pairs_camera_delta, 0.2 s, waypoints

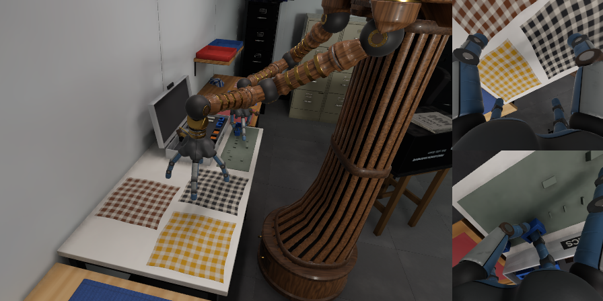R 84 -129 1700, -6 85 53, -99 1 -13, 5, tips 0 -6 178, 146 0 158, 0 19 183, -146 0 158. L -108 99 1040, -6 85 53, 2 -53 85, 195, tips 0 110 179, 110 0 179, 0 -110 179, -110 0 179. Base. Camera 1640, 6 -85 -53

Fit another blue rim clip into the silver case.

R: position x=+0 y=-7 z=-4 rotation rx=+0.0 ry=-0.1 rz=-0.1 grip=-5 thumb thumb_x=+0 thumb_y=+5 thumb_z=-4 index index_x=+0 index_y=+0 index_z=+0 middle middle_x=+0 middle_y=-11 middle_z=-5 ring ring_x=+0 ring_y=+0 ring_z=+0 | L: position x=+0 y=+0 z=-1 rotation rx=+0.1 ry=+0.0 rz=+0.0 | base forward=+0 left=+0 turn_left=+0.0
